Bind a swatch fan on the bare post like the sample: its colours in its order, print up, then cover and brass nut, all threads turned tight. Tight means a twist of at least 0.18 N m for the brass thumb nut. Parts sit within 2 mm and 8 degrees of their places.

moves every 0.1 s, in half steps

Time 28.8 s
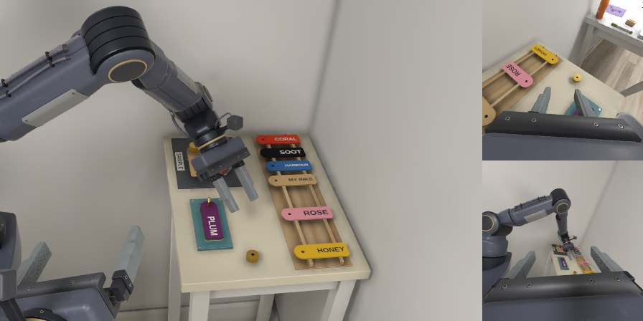C536 R470611370509507599592461494110e402560310 L522681467556567450434500425046e463588447

L544498477500462500500e492488454
L544498477500462500500e492490454
L542498477501462498500e493492450
L542498477501462498500
L542500477500464500500
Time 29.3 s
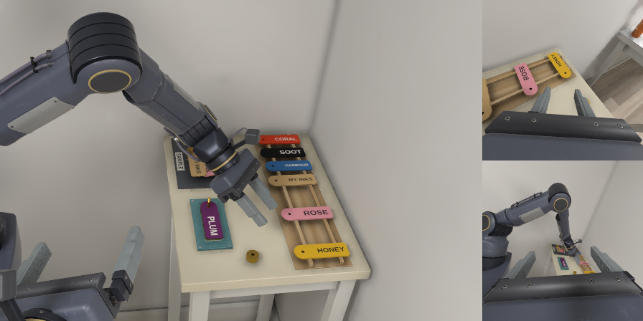C536 R469611370509507599592461494110e402560310 L534681461570566473464500407046e461585435

L542502477500462500500
L541506479502462501500
L540508478502462501500
L540510478501462498500
L537514481501464498500e504528443
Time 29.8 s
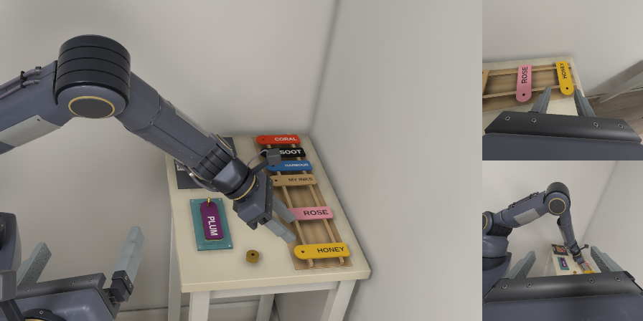C536 R469611370509507599592461494110e402560310 L546683454575566499499500400046e460587421

L534516483500466500500e507532448
L527514487500470500500e505526462
L520510489500478500500
L510506494500486500500
L503502497
